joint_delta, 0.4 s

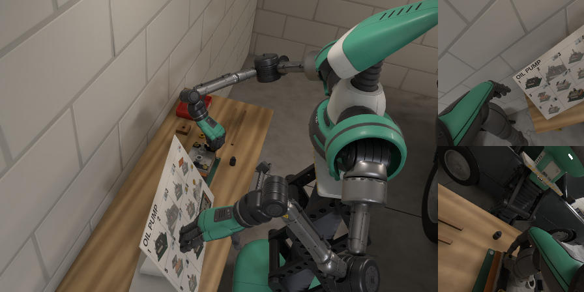R joints 60 32 -71 77 98 -103 -116, 405 -136 85, 0 0 -100, -94 34 0, 0, tips 18 37 123, 16 59 124, 7 43 70, -10 40 62, -21 40 55. L joints 2 57 41 118 66 -101 4, 373 465 342, 0 0 -100, -100 0 0, 96, tips 15 12 123, 21 -106 124, 4 -106 125, -13 -107 122, -28 -104 102. Torso joints 370. Base. Camera 390 1023 1132, 0 -74 -67, -99 -9 11

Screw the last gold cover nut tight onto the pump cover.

R425612565613527704804500t499514495i502486495m500500495r500501496l500500497 L499499498498499502498500 T501 B500500500
